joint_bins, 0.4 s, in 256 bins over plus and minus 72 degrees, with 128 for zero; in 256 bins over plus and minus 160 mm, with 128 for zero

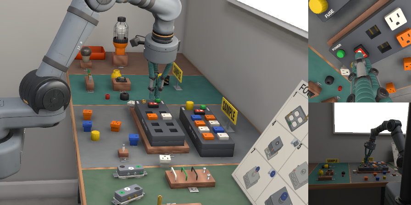R joints -6 -18 22 89 -7 75 -7, 554 242 916, 0 24 -97, 8 -97 -24, 7. Torso joints 621. Base. Camera 229 -1182 1425, 21 91 -34, 98 -20 7

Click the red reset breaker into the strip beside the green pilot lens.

117 129 137 114 101 144 139 17 128 128 128 128
